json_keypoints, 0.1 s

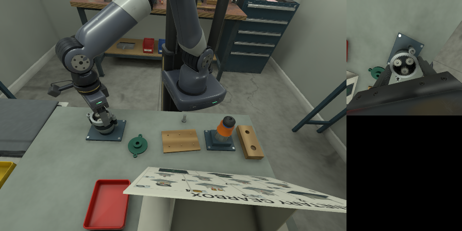R 217 -449 90, 0 1 -100, -94 -35 0, 71. Base. Camera 639 -370 522, -60 29 -75, 36 93 7
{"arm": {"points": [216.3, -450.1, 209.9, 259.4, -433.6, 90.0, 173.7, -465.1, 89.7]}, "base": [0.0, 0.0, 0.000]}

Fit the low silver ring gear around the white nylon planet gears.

{"arm": {"points": [216.0, -449.5, 203.4, 254.3, -434.9, 83.6, 178.3, -462.9, 83.3]}, "base": [0.0, 0.1, 0.000]}
